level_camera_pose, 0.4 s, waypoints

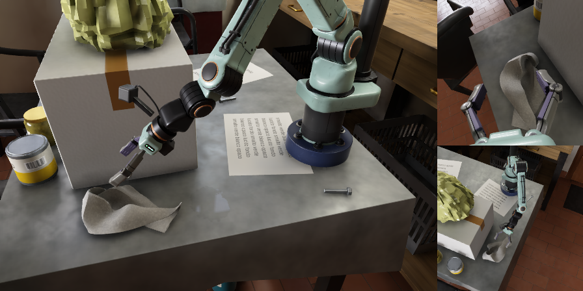R -183 390 471, -74 68 -1, -2 -1 100, 74. Camera 540, 0 59 81, 100 0 0
R454597368426568499498499600074

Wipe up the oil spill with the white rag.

done
